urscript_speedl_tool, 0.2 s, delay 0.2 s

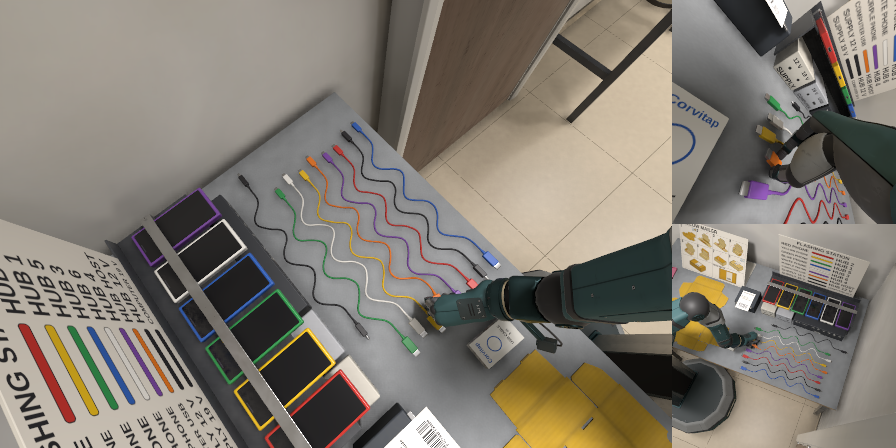R 165 704 69, -10 95 30, -96 -2 -26, 4, tips 13 33 125, 16 59 126, 6 44 66. Base. Camera 719, -5 95 31, 100 5 0

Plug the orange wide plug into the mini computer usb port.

speedl(in_tool([-0.021, 0.013, 0.005, 0.10, 0.59, 0.84]), a=5)
rq_move(255)
set_thumb([0.000, 0.000, 0.000])
set_index([0.000, 0.000, 0.000])
set_middle([0.000, 0.000, 0.000])
set_base([0.000, 0.000, 0.00])
